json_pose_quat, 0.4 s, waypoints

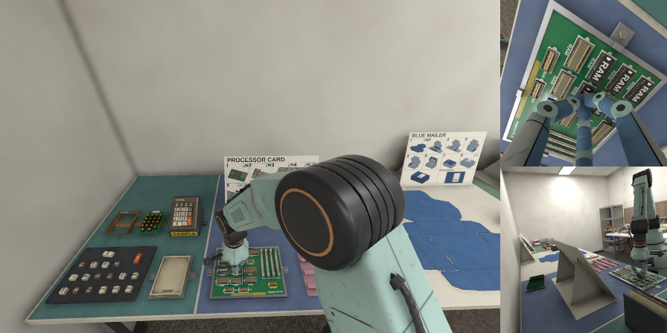R 403 242 36, -1 0 -100, 100 -1 -1, 0, tips 0 -5 147, 6 4 147, -5 4 147. Base. Camera 63 207 690, 83 -3 -56, -4 -100 0
{"arm": {"position": [0.403, 0.242, 0.036], "rotation": [0.002, -0.710, -0.704, 0.005], "gripper": 0.000, "thumb": [0.000, -0.005, 0.147], "index": [0.006, 0.004, 0.147], "middle": [-0.005, 0.004, 0.147]}, "base": [0.000, 0.000, 0.000]}

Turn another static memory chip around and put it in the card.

{"arm": {"position": [0.405, 0.219, 0.064], "rotation": [0.002, -0.711, -0.704, 0.004], "gripper": 0.030, "thumb": [0.000, -0.024, 0.146], "index": [0.021, 0.012, 0.147], "middle": [-0.021, 0.012, 0.146]}}
